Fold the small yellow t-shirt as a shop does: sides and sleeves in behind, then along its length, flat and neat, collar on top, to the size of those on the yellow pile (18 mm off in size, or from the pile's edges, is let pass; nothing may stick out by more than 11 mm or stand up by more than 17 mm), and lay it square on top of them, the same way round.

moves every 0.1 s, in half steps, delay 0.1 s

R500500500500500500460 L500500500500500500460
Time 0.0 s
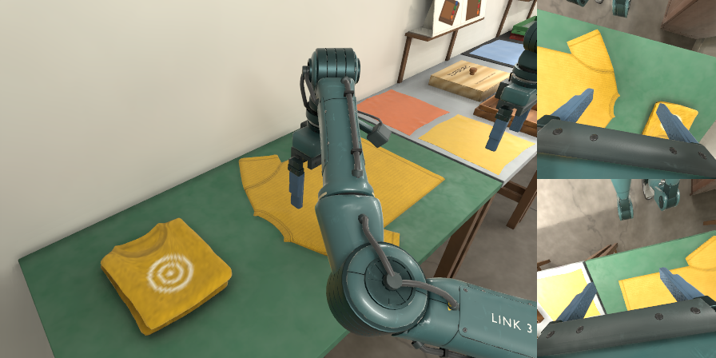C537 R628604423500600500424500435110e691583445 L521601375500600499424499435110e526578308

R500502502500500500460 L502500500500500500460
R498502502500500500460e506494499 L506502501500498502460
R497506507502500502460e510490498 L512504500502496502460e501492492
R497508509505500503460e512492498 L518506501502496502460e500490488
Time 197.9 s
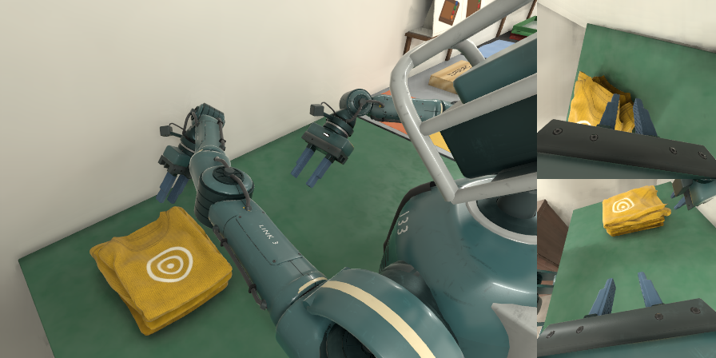C537 R516626417441564451436500576041e622604444 L435639412447574459546566560026e484593362

L500506502493498505500e565528530
L502502500e559524525
L502500498498500502500e522510511
L502500498498500502500e485496494
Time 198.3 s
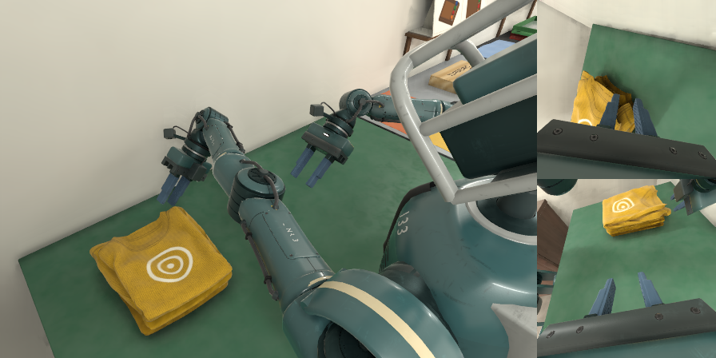C537 R516626417441564451436500576041e622605444 L435640412446572456544569558026e494597367

Le478492491
R500502500
hold
hold
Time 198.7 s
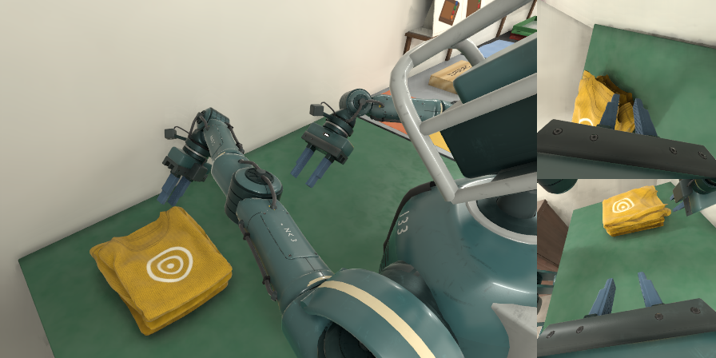C537 R516627417441564451436500576041e622604444 L435640412445571455543570557026e491596366

hold
hold
L500502500500500500507
hold
L500506500
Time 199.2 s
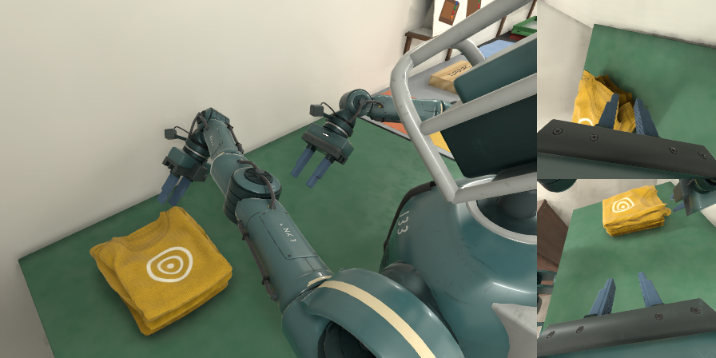C537 R516627417441564451436500576041e622604444 L435640412445571455543570558033e491596366

L500508498
L498510498
L495510497
L496512499
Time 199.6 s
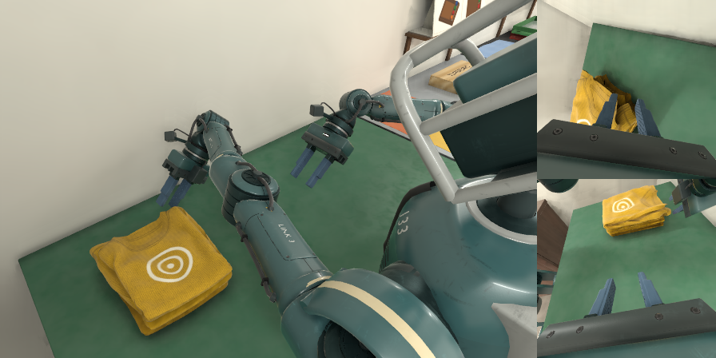C537 R516627417441564451436500576041e622604444 L435642411445571455543570558033e490597365

L495510497
L495508497
L495506495
L497506494
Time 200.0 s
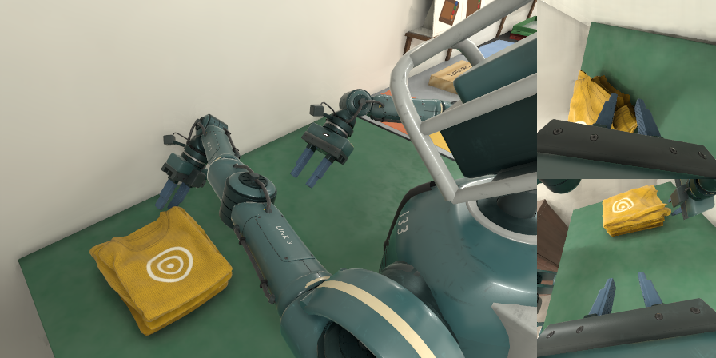C537 R516627417441564451436500576041e622604444 L434644410445571455543570557033e488598364

L501504494
L505504493
L505502495
L503502495500498500500
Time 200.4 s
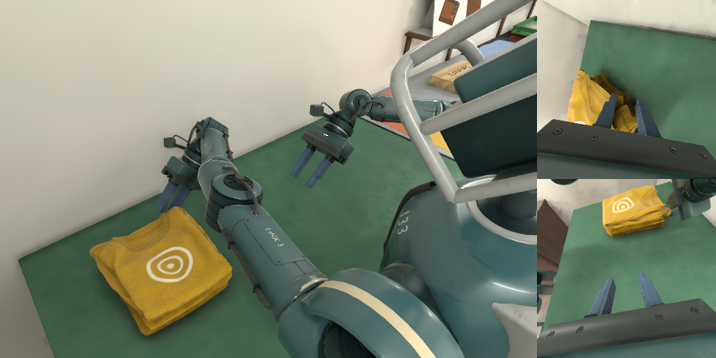C537 R516627417441564451436500576041e622604444 L435645409445571455543570557033e482596361

hold
hold
hold
L500500500500500500493
hold
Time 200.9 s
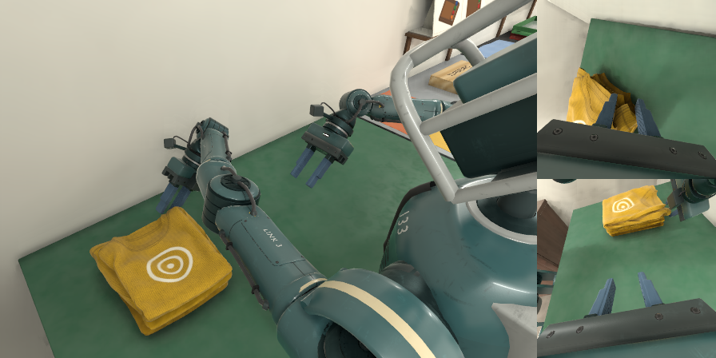C537 R516627417441564451436500576041e622604444 L435645409446571455543570558033e482596361

hold
L500500500500500500493
hold
L500500500500500500493
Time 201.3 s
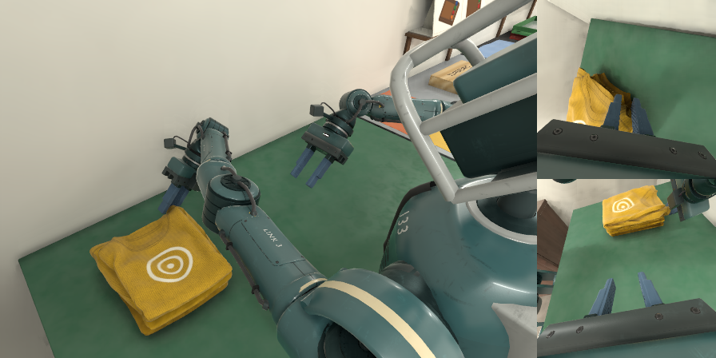C537 R516627417441564451436500576041e622604444 L435645409446571455543570558018e482596361

hold
L500500500500500500496
hold
L500500500500500500497
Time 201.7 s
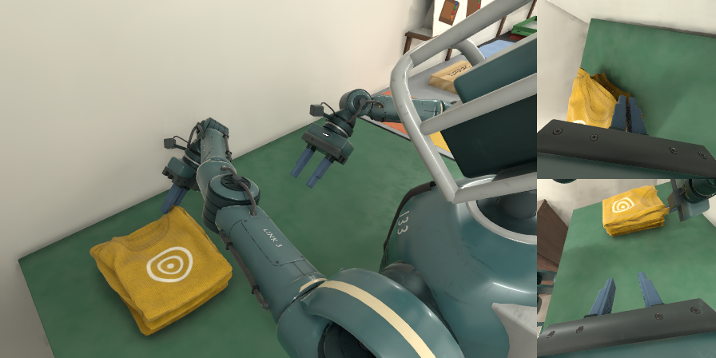C537 R516627417441564451436500576041e622604444 L435645409446571455543570558005e482596361

hold
hold
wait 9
L498500498
L498498498
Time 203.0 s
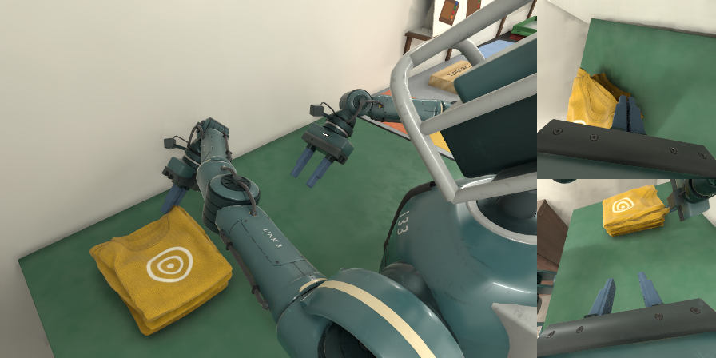C537 R516627417441564451436500576041e622604444 L435645409446571455543570558002e482596361

L496498499
L493498497
L491498495
L491496495
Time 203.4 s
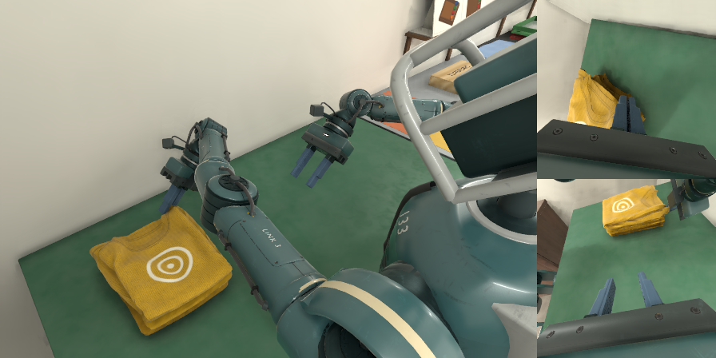C537 R516627417441564451436500576041e622604444 L433645408446571455542570558002e481596361

L491496495e493488495
L491498493
L489498494
L491500493
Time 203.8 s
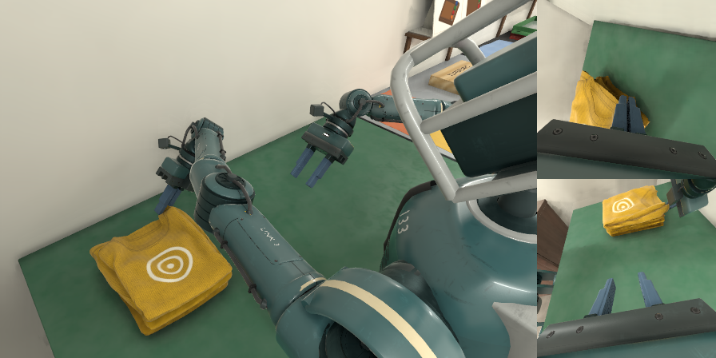C537 R516627417441564451436500576041e622604444 L431644407446571455542570558002e480594360

L491498493
L491498491
L491500493
L493500493
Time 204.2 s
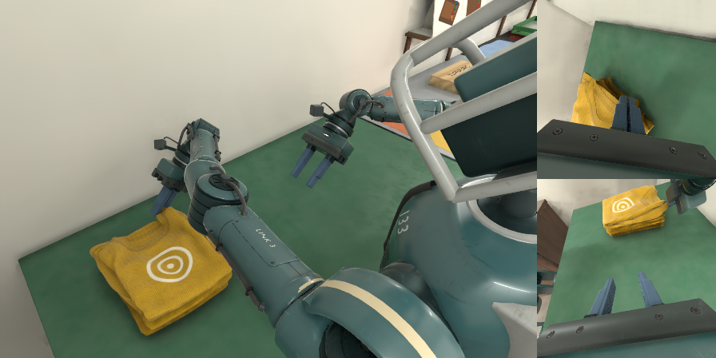C537 R516627417441564451436500576041e622604444 L429644405446571455542570558002e477593358

L495500495
L495498497
hold
hold
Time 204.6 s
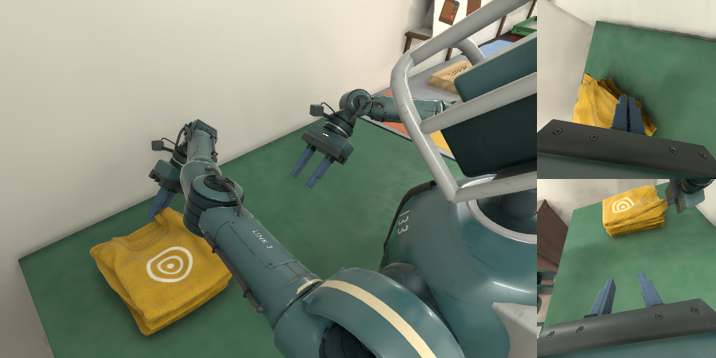C537 R516627417441564451436500576041e622604444 L429644405446571455543570558002e476593357

hold
R497500496500500500493
R493502495500502500500 L498500498
R488502490502504498500
R481504485502504498493 L498500498
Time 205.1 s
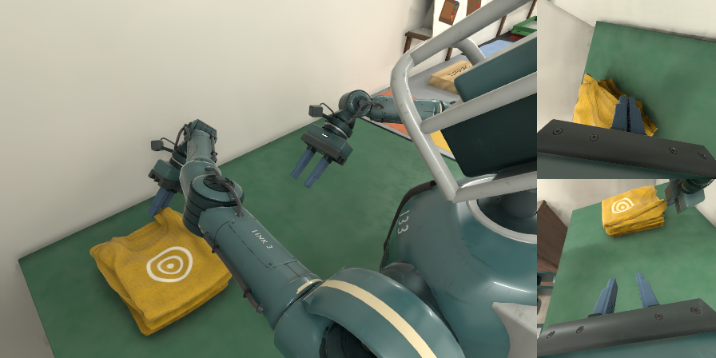C537 R515627416441565452437500577034e621604445 L428644404446571455542570558002e476593357

R475504480502506498500 L498500498
R472506476502508498500 L496500499
R467508471503510495500 L495500497
R461510470503512495500 L495502497
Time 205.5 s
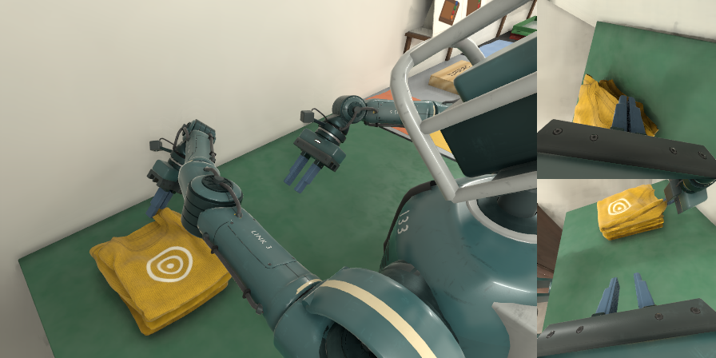C537 R507628410440567457442500582027e615604445 L428644404446571455543570558002e475593357

R459510468503512495500e452486503 L493500497
R456512466503512495500 L495500497
R455514469503512495500 L495500497
R453516469503514495500 L493500497
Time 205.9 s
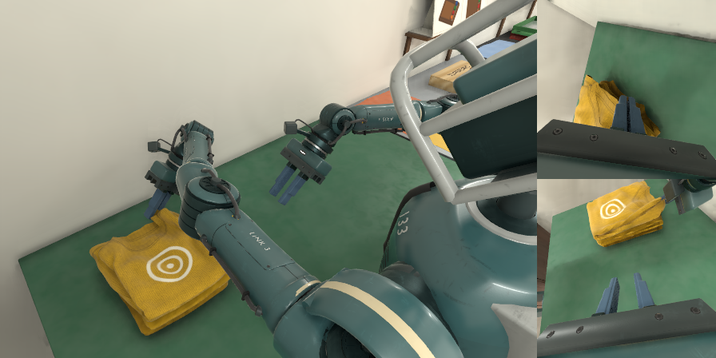C537 R498631403439570464450500586027e604601446 L427644403446571455543570558002e474593356

R455518471503516495500 L493500495
R455516471504516497500 L495500495
R458516474502514498500 L495500497
R460516478502514498500 L495500497
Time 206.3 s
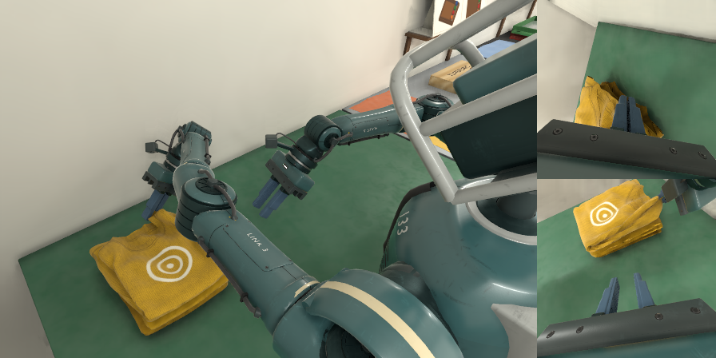C537 R489635398437572471458500591027e592601444 L426644402446571455543570558002e473593355

R465516481502514498500 L495500497
R469514483502512498500 L495500497
R474512486500508498500
R478510489500506498500 L498500498
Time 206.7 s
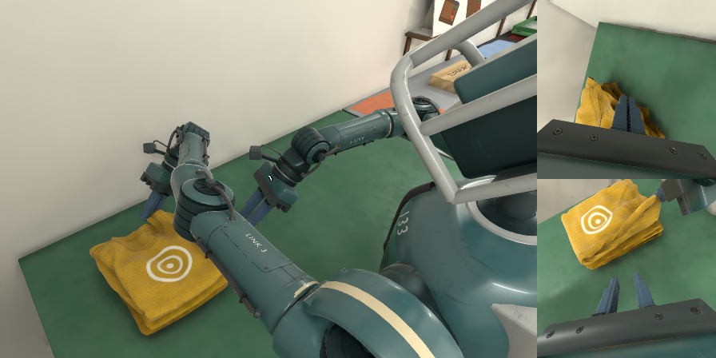C537 R482638394436574477466500594027e583601442 L425644402446571455543570558002e472593355

R487508492
R493504495502504500500e491496497
R496502499e491492497
hold
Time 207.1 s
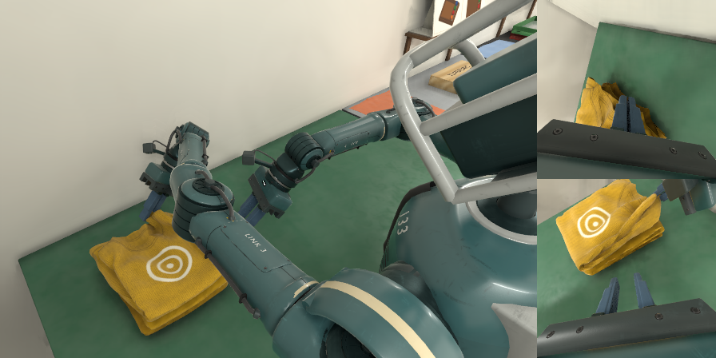C537 R480639393436574480469500595027e581601441 L425644402446571455542570558002e472593354

hold
hold
L500500498500500500518
hold
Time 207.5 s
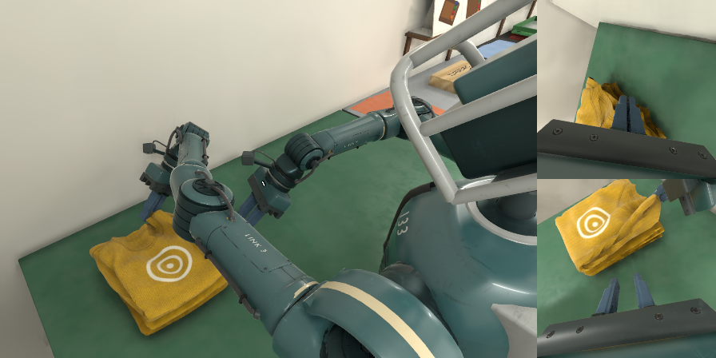C537 R480639393436574480469500595027e581601441 L424644401446571455543570558012e472593354

hold
hold
L500498502
L497498505
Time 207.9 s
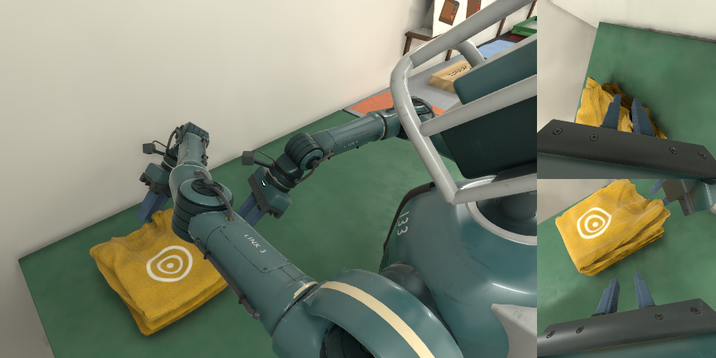C537 R480639393436574480469500595027e581601441 L424644402446571455542570558020e472593354

L495498507
L493500507
L493496509
L495494507
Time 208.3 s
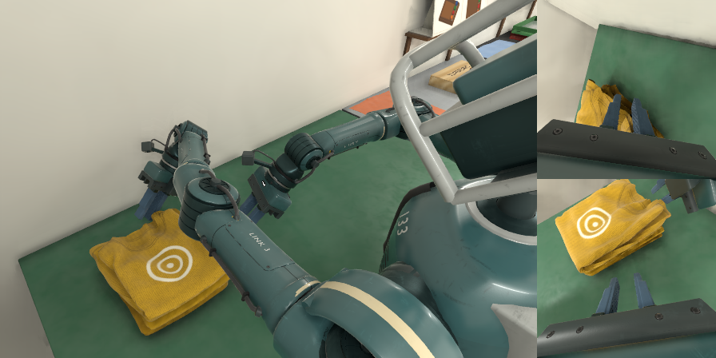C537 R480639393436574480469500595027e581601441 L423643403446571455542570558020e476594357

L499494504502502500500
L498494502
L498488502504502497500
L503484504508504497500
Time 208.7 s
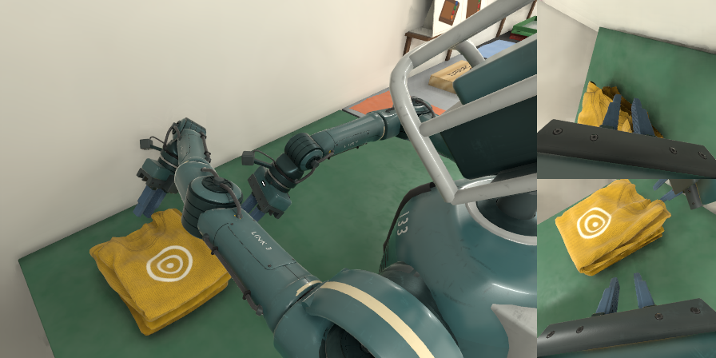C537 R480639393436574479469500595027e581601441 L423642404446572456544568558020e475593357

L503478504510504496500
L505476503511504494500
L509472505513506490500
L513472504514506488500e470466466
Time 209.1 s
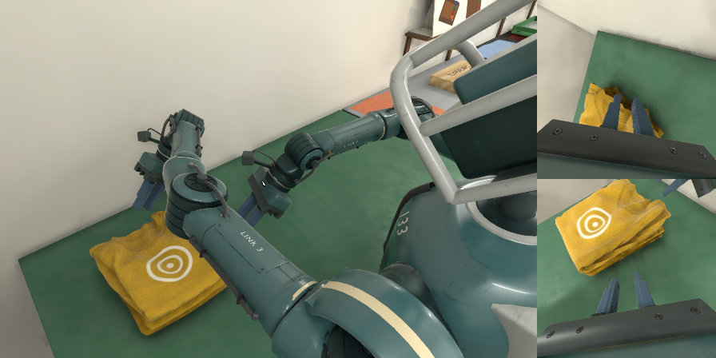C537 R480639393436574479469500595027e581601441 L424637405448577465549561562020e469587351

L517470503518508487500e466466463
L521472503518508487500e469466458
L524476500518508485500e469478456
L526476500520508483500e469482454
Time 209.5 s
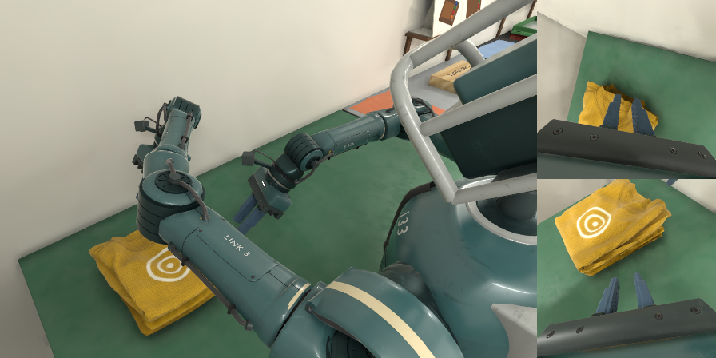C537 R480639393436574479469500595027e581601441 L428631405454586478558548566020e462581343

L528480496520508483500
L529484493518508485500
L529490491516508485500
L526492488516508483500
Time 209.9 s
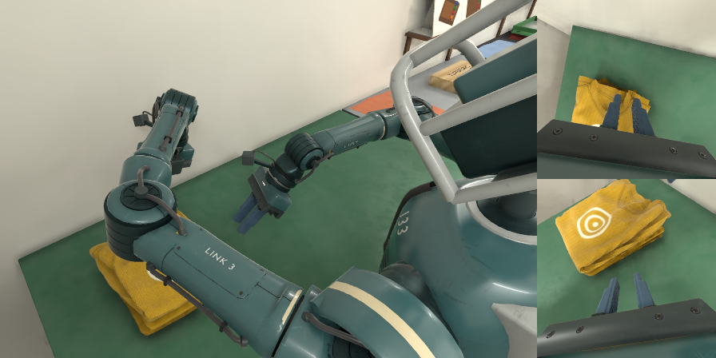C537 R480639393436574479469500595027e581601441 L435627404463593493567531567020e456579333

L522496486514506486500
L519498489512506486500
L517498491510506488500
L513498492509504491500
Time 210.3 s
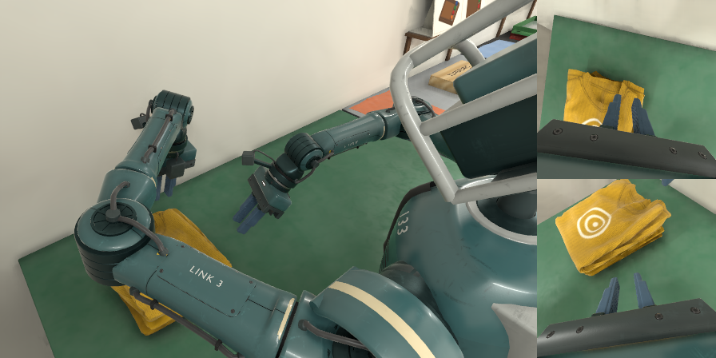C537 R480639393436574479469500595027e581601441 L439626402473596504572518567020e452579325

L509500493
L505502495502502498500
L504500499502502498500
hold
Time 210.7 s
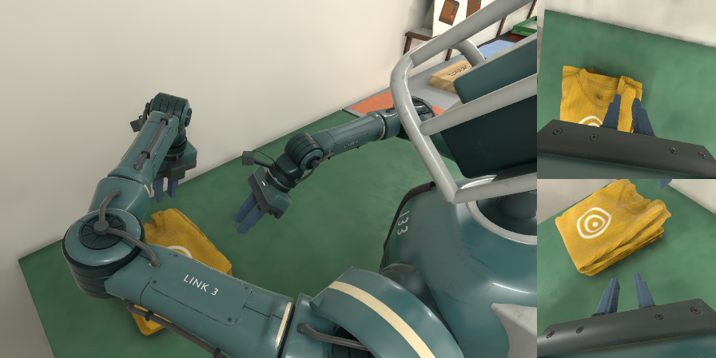C537 R480639393436574479469500595027e581601441 L440626401475597507574514566020e450580322

hold
hold
R500500500498500498505 L498502498500498498506
R498498500498502498500 L496502501
R498498502498504498500 L494500501503500495500
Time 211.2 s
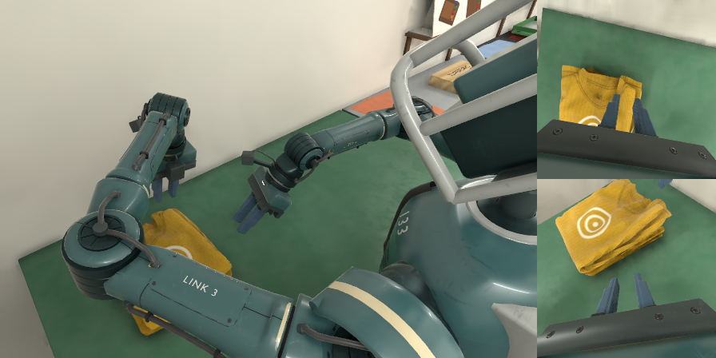C537 R480639393437574479470501595032e580601441 L440627401477597507574513566026e450580322

R497496505495506497497 L490500502505500491500
R497496505493508495500 L486500500506498487500
R495496505491510495500 L484502502508498487500
R493494507489512494500 L483502505508498485500
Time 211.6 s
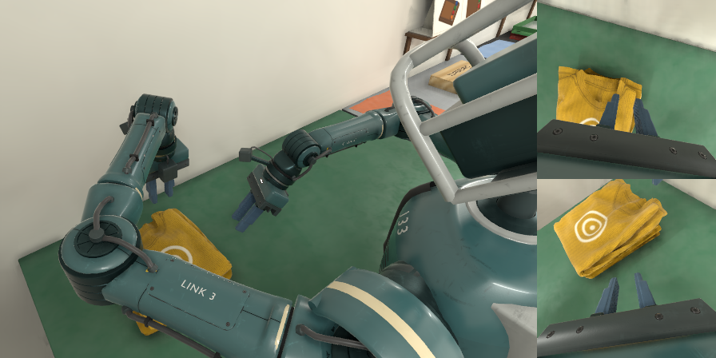C537 R479638394438575479475506597029e580600440 L437627401485598511574504567026e449582320

R493492507487514492500 L480502503507498481500
R491492507487516492500 L480504503511498478500
R491492509484516490500 L478504503511498478500
R490492512482518489500 L478506503511498478500
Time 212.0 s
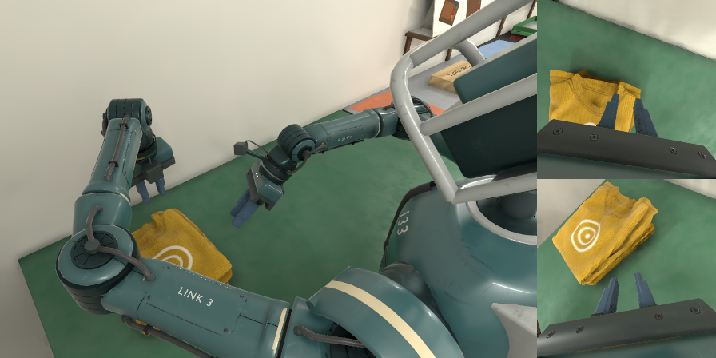C537 R478636396440577478487518597029e578600440 L433627402499598517572488568026e449585319

R488492512482520489500 L480508503513498478500
R487490510482520489500 L482512501515498477500e495514491
R485490510482522489500 L482514503514498476500
R484492513480524487500 L484514502515498477500
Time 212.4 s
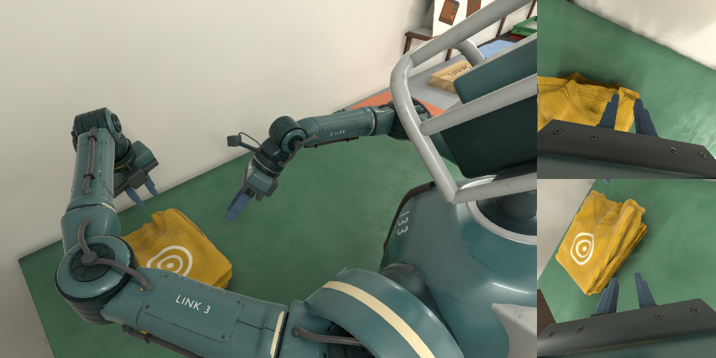C537 R475634398443579476504532595029e575599438 L429630402516595527568470567026e448588318

R482494513480524487500 L488516502515498477500
R481494511478524487500 L490516500515498479500
R481496511478524487500 L490516500513498482500
R478496512476522490500 L492516501511498482500
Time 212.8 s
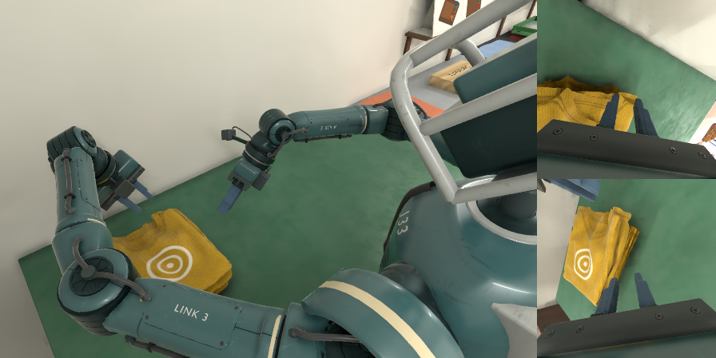C537 R471633401446580473524545586029e572599437 L427633402530588537561453564026e448594317

R475498510477518493500 L494514501510498484500
R475500510475518498500 L494510501508500489500
R473500508476518500500 L494508499507500491500
R471500509476516500500 L498506500505500493500
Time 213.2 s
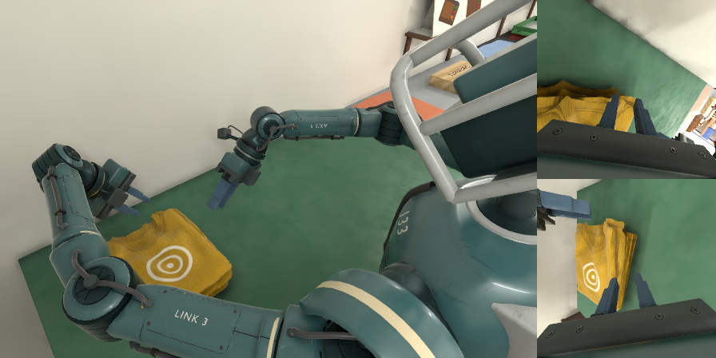C537 R466633403444576466536559572029e569602435 L425636402538582542555443561026e448597318

R473502506478514499500 L500504500503500495500
R473502508480514499500
R473502508480514499500
R475504506480514499500
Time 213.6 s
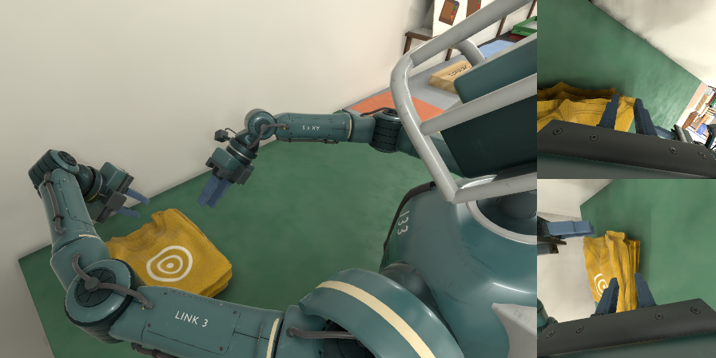C537 R460633405441570460543569558029e566605432 L425636402539581544554441560026e448598318

R477504506482514499500
R479504505484512500500
R481504505486510500500
R483504505488508500500
